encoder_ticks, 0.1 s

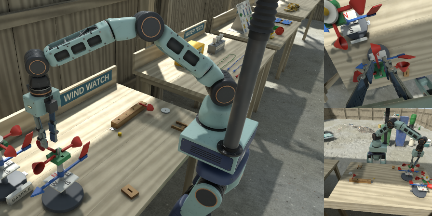R joints -36 48 18 66 -14 70 55, 458 444 252, -1 -2 -100, -2 -100 2, 28. Torso joints 421. Base. Camera -249 1006 919, 39 -76 -52, -86 -50 9
1633,2596,2253,2794,1884,2841,2678,28,421,0,0,2048

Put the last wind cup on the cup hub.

1657,2553,2246,2841,1900,2835,2700,28,421,0,0,2048
